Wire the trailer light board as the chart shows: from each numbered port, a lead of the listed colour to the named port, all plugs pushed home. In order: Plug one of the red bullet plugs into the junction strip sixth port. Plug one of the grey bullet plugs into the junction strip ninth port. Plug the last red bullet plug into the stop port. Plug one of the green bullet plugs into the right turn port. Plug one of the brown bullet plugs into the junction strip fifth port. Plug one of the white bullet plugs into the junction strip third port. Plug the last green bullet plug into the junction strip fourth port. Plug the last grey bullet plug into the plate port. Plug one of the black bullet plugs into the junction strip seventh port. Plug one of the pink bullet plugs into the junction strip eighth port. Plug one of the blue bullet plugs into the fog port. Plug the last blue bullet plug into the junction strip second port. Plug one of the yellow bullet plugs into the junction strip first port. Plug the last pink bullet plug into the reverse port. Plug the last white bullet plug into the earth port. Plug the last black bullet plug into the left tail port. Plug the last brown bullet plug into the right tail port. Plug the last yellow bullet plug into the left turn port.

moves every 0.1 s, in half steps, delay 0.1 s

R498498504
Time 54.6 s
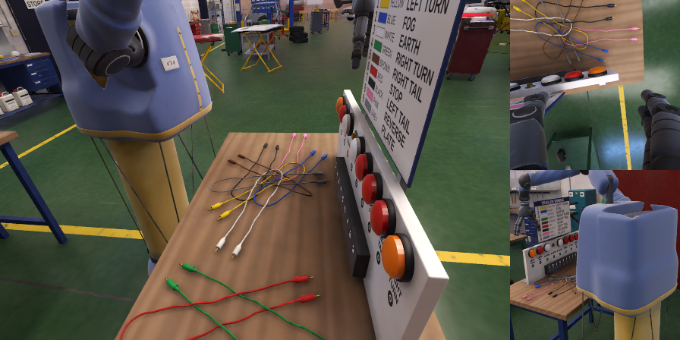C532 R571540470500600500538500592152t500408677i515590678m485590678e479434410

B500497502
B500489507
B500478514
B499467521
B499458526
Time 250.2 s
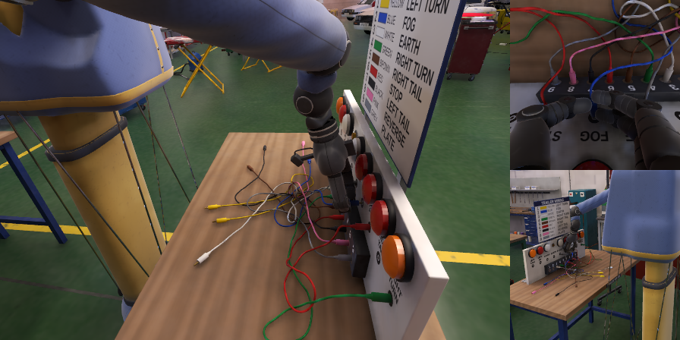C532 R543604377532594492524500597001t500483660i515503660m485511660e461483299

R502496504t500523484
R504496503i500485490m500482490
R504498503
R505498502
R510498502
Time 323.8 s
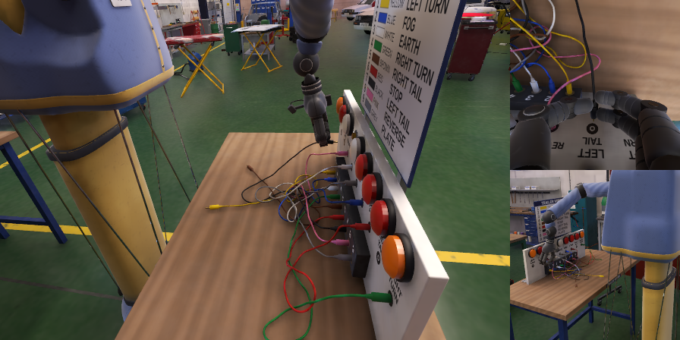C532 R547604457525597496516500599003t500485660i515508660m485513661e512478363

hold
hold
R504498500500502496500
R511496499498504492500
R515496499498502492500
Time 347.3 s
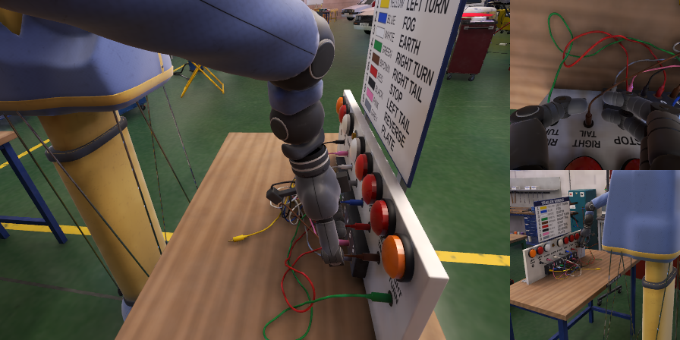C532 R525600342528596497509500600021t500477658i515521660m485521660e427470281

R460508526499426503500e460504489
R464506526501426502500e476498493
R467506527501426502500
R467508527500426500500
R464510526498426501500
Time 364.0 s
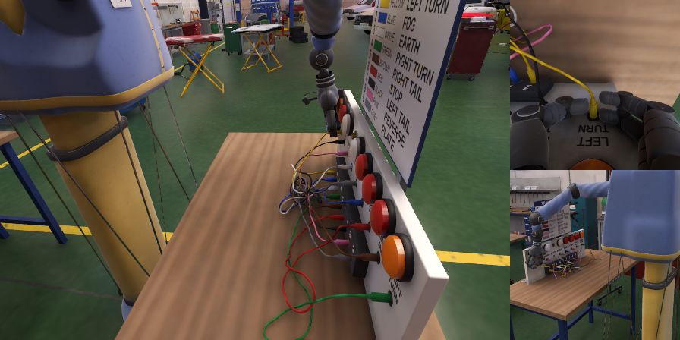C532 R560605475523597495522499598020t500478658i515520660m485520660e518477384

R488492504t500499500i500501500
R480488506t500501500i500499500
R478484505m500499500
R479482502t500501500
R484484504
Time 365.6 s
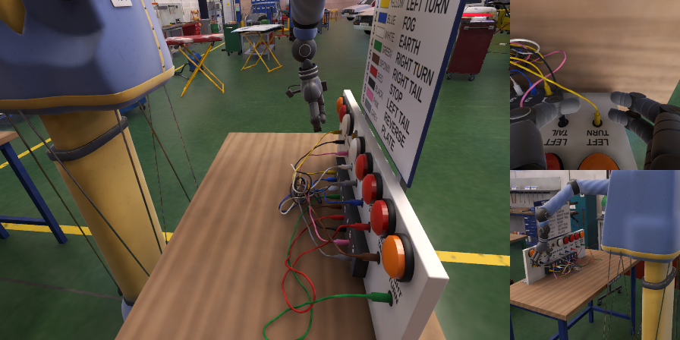C532 R544597475523597495522500598044t500466659i515533660m485532660e518469383

R410482412e473482412
R424486396e466488398
R433490388e458492387
R440490387e450492386
R441494386e443494385
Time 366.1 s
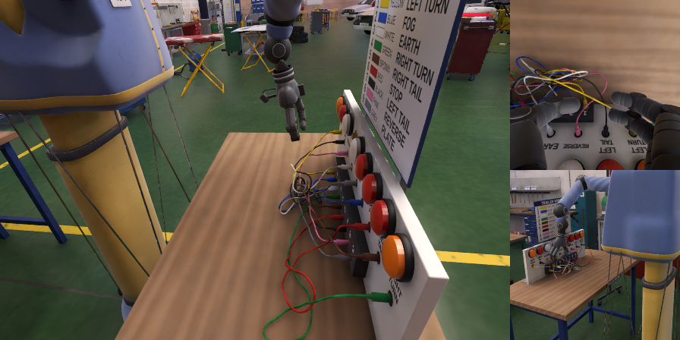C532 R523593449523597496522499598045t500465659i515533660m485533660e511463360

R446492386e435496383
R454492397e434498388
R463496409
R465498412e425520397
R463498402
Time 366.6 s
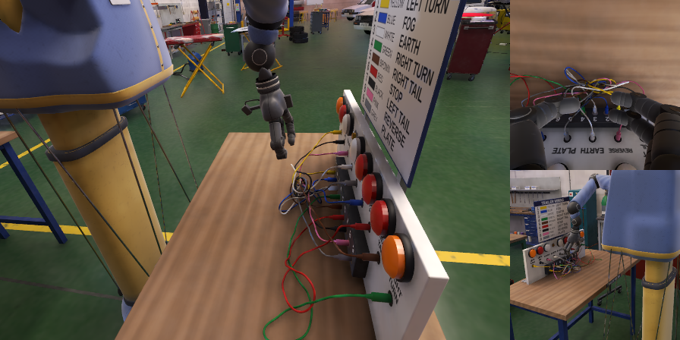C532 R511592422523597496522499598045t500465659i515533660m485533660e495461331

R459494390
R459492386
R459496390e375506394
R463498393e372504405
R465498396e364504411
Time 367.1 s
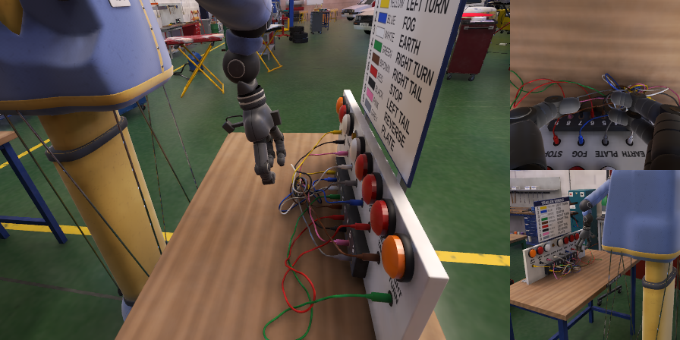C532 R501592392523597496522499598045t500465659i515533660m485533660e466464302

R465496396
R467494395
R466496394
R467498391e344518445
R466498389e345514456
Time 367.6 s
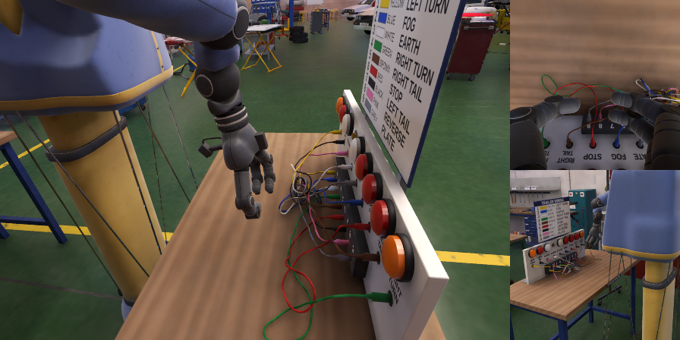C532 R492591363523597496522499598045t500465659i515533660m485533660e428467281

R465496387e341516465
R467496386
R467496386
R469496392497500499500
R475496418
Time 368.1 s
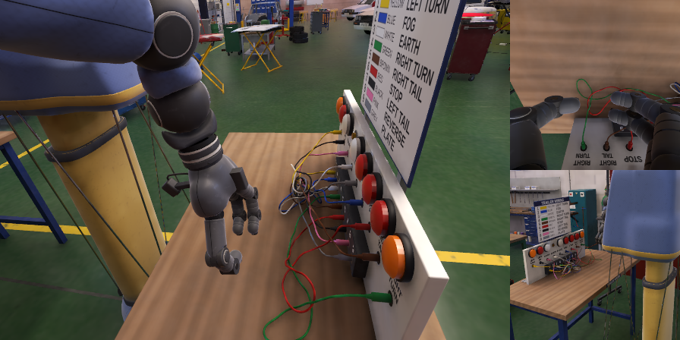C532 R483591333522597496521499598045t500465659i515533660m485533660e387472273

R484498449
R493498479
hold
hold
hold
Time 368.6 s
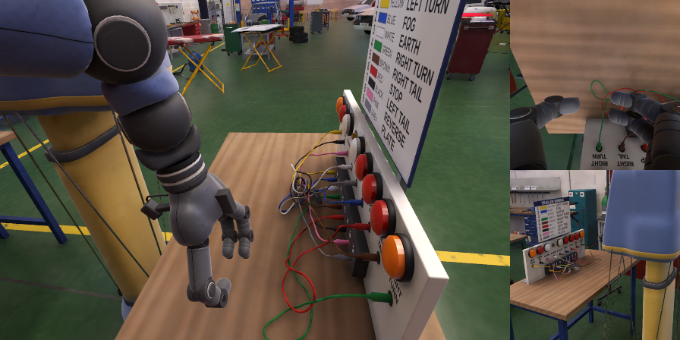C532 R480592323523597495521500598045t500465659i515533660m485533660e373475273

hold
hold
R499496503
hold
hold
hold
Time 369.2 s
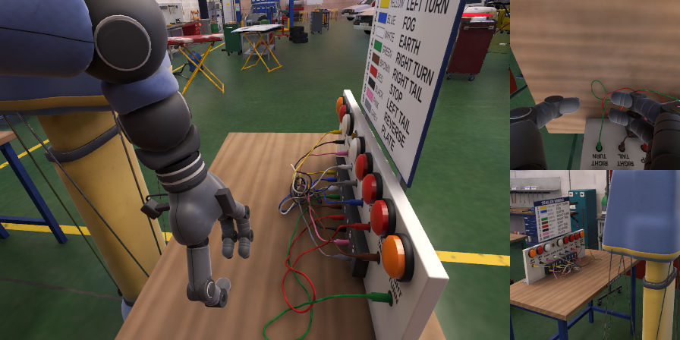C532 R480591323523597495522500598045t500465659i515533660m485533660e374475273

hold
hold
hold
hold
hold
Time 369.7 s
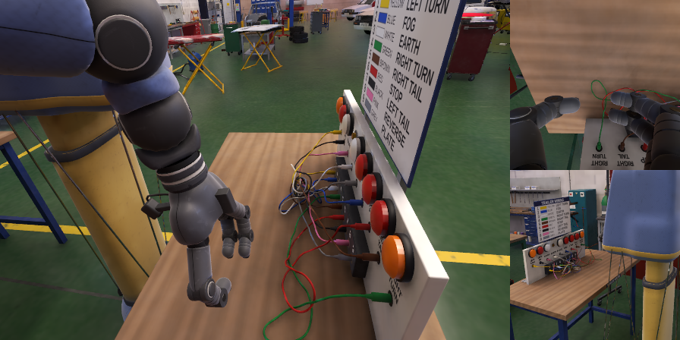C532 R480591323523597495522500598045t500465659i515533660m485533660e374475273

hold
hold
hold
hold
hold
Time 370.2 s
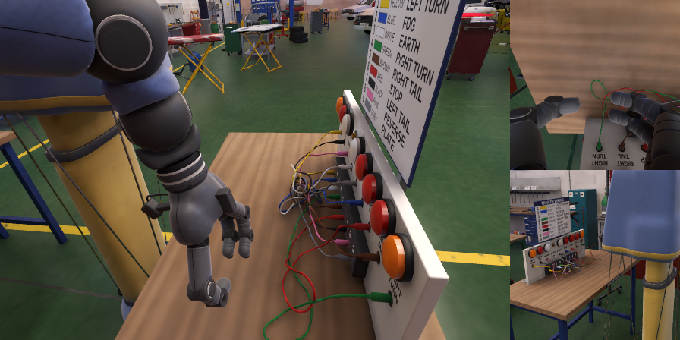C532 R480591323523597495522500598045t500465659i515533660m485533660e374475273

done
